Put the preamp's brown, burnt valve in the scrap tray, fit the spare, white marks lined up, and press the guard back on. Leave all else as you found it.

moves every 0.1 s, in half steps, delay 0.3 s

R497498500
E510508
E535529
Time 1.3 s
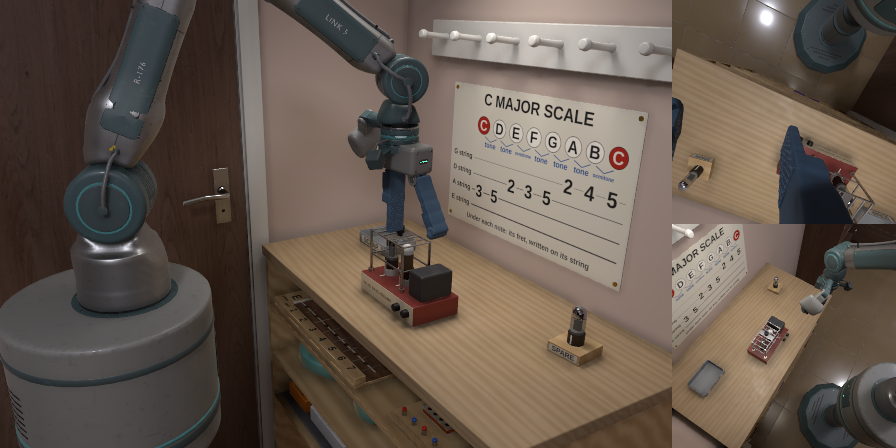C519 R523591501499600500442500582090e444475493

E568555
E596578
E607587
E597579
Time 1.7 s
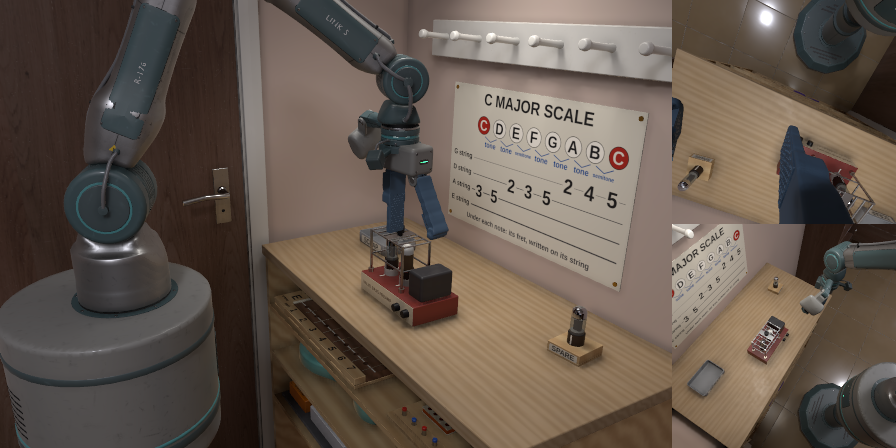C519 R523591502499600500442499582090e444475493

E568556
hold
hold
hold
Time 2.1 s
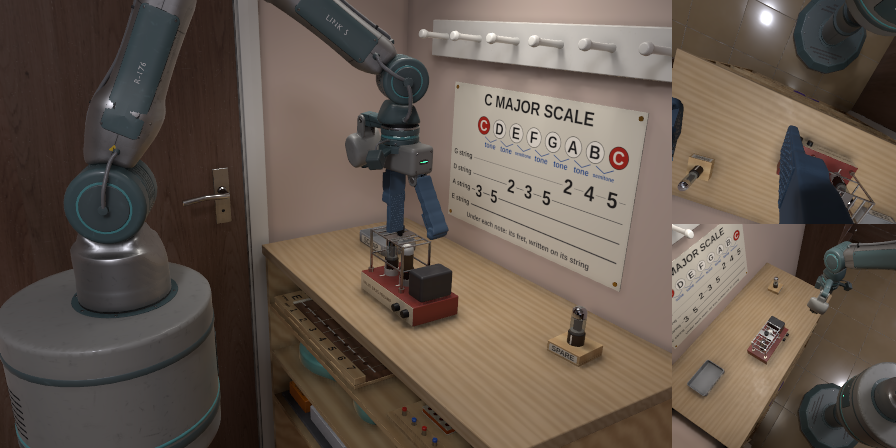C519 R523591501499600500442499582090e444475493

hold
hold
hold
hold
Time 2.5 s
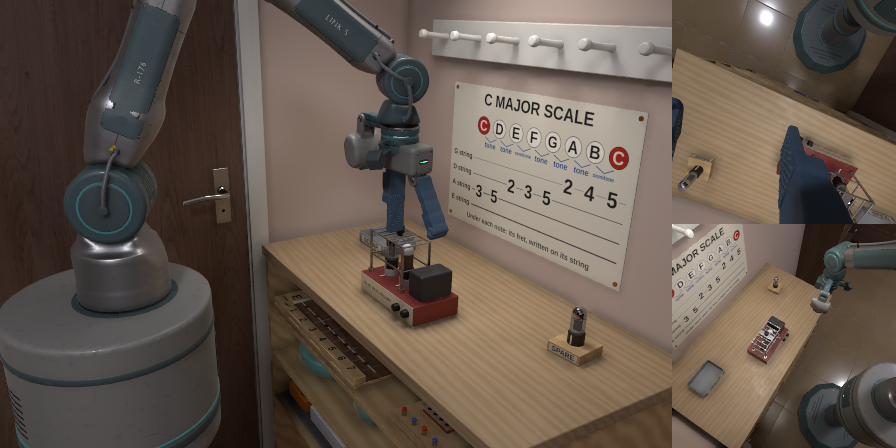C519 R523591501499600500442499582090e444475493

B504495500
B512484500
B521472500
B527465499
B527466499
B520474500
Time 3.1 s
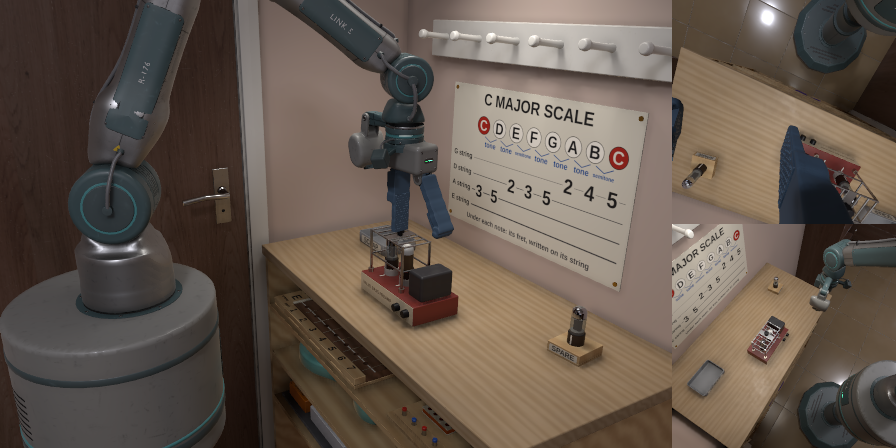C519 R529591500500600500442500582090e451475490

B510487500
R486492502
hold
hold
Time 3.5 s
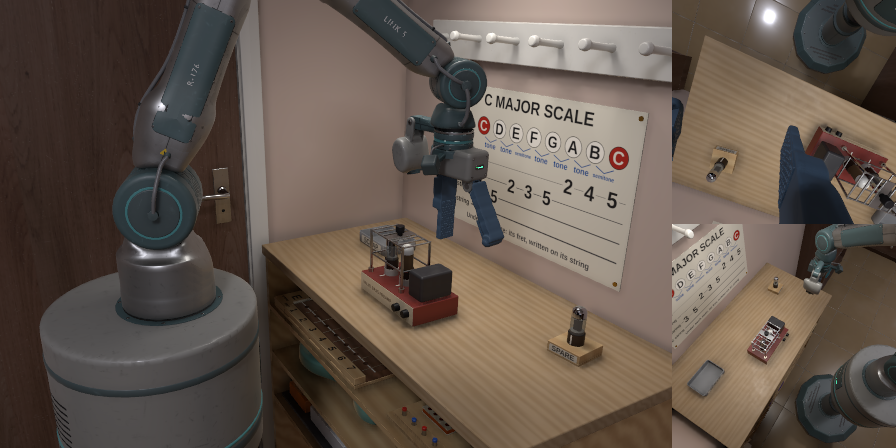C519 R544592495499600500442499582090e463475486

hold
hold
hold
hold
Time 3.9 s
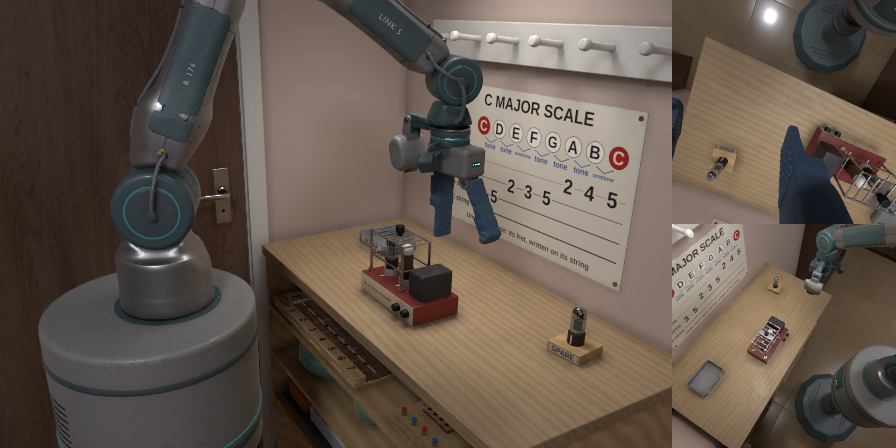C519 R543591495499600500442499582090e464475486

R494498520500500500497
R489502541500502500489
R483504571500504500500
R477504591501504498489
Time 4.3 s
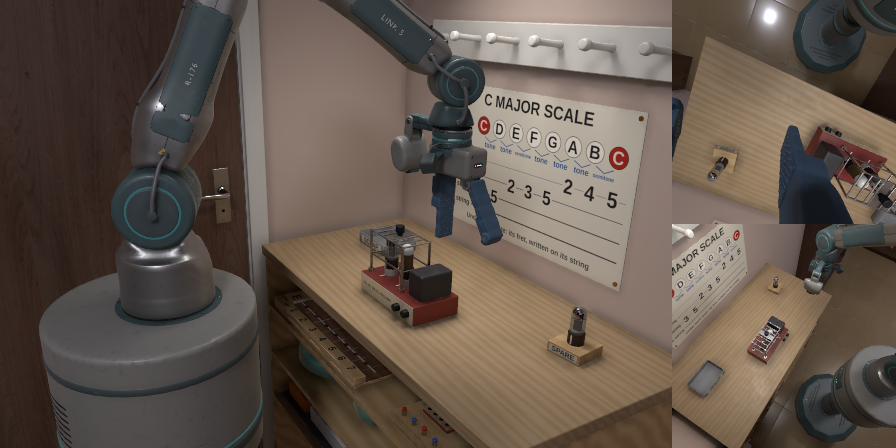C519 R543591495499600500442499582090e464475486

R475504601501504498500
R474504605501506498492
R473504607500506500500
R475504607502506501493
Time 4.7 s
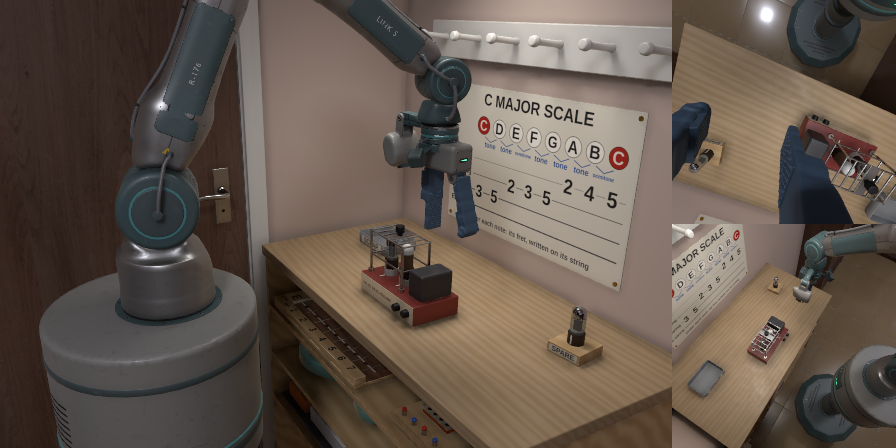C519 R540593511499600500445500583071e463475490

R474506606503504499500
R474506606503504499492
R474504606503506499500
R475508603502506501494
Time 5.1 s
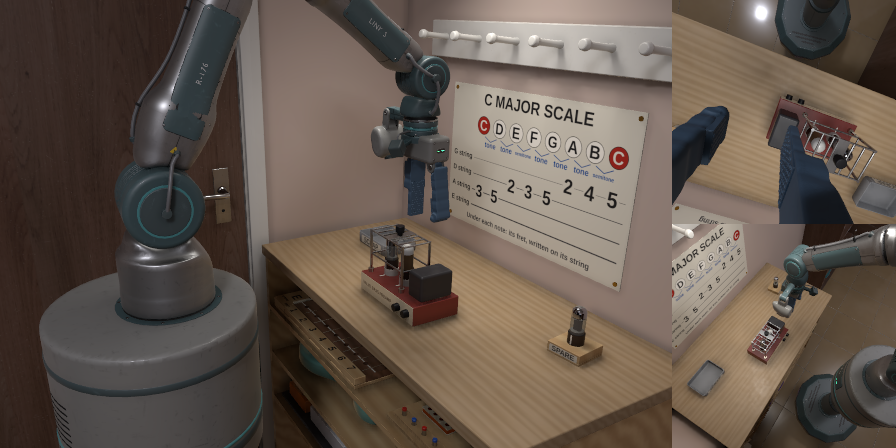C519 R535594533499600499448500586056e463476499

R477520597
R480534585501504498500
R486540554
R492536523
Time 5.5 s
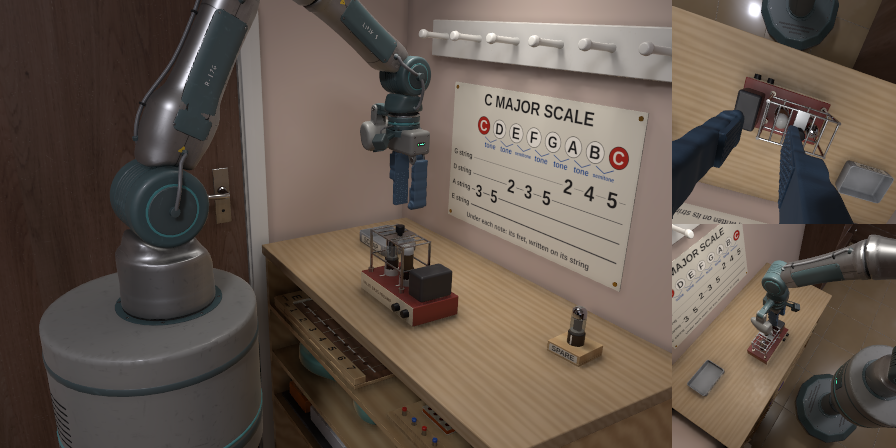C519 R529597558500600499452501587042e465480511

R496522503
R499506497
R501498498502500501500
hold
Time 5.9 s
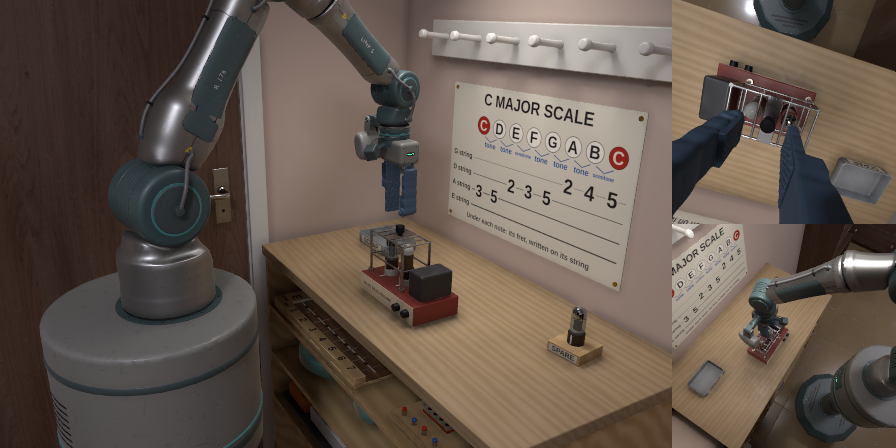C519 R528605565501600499453501588042e468484517

hold
hold
hold
R497496496
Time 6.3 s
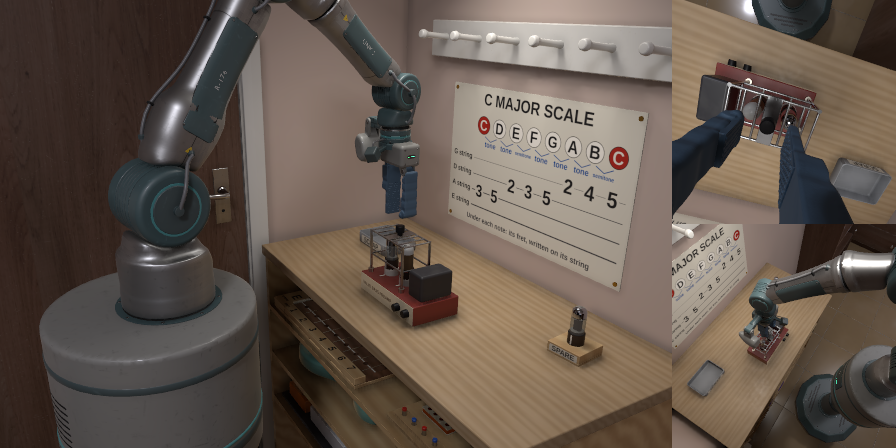C519 R528605565500600500453500588042e468484517

R496496495
R497496496
hold
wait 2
R505510496500500500492
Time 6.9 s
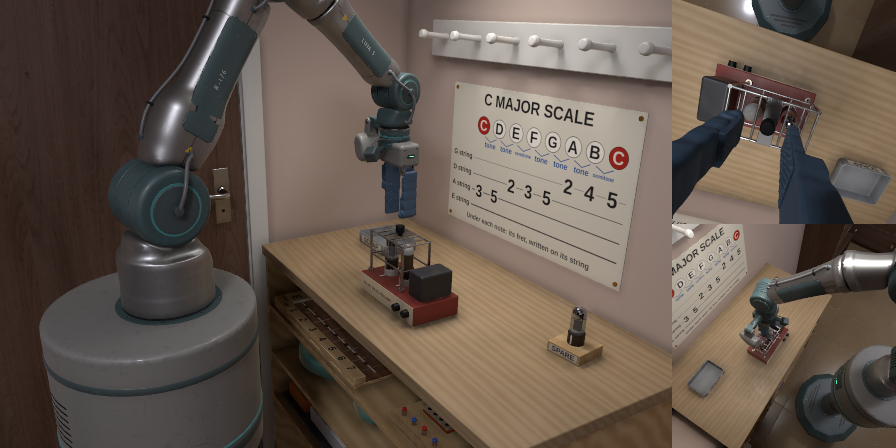C519 R528604565500600500453500588042e468483516

R511524492
R510536494
R504538497
R498534495
R499524493
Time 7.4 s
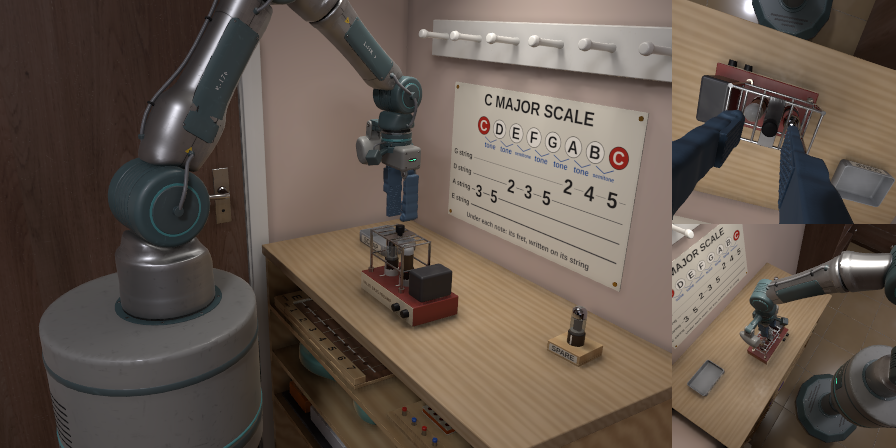C519 R529608564500600500453500588034e471485518

R499512493
hold
R499498497
R498498499500498500466
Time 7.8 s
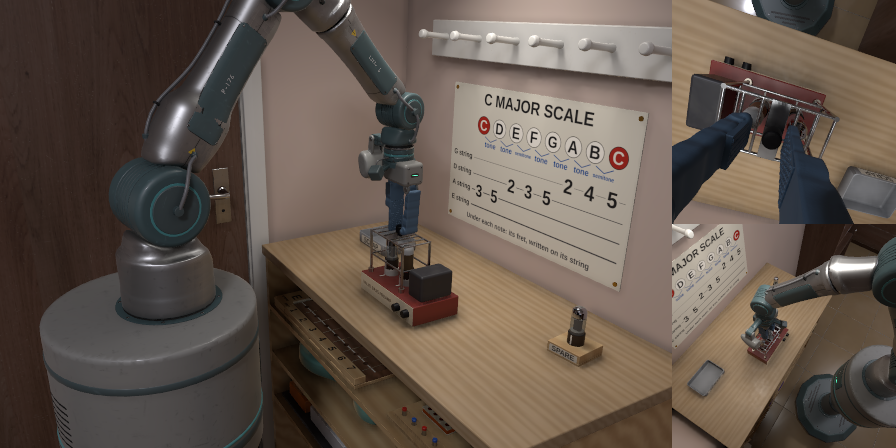C519 R530614564500600500453500588034e473487519

hold
hold
hold
hold
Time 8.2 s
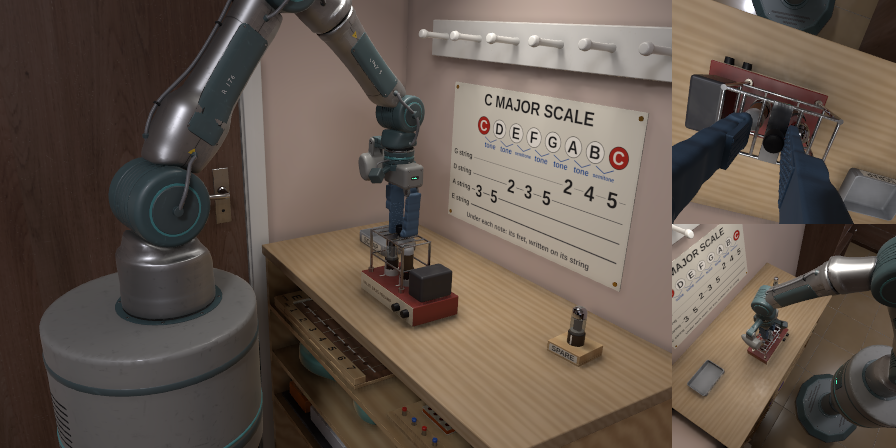C519 R530615563500600500453500588034e474487519

hold
hold
hold
R498484499
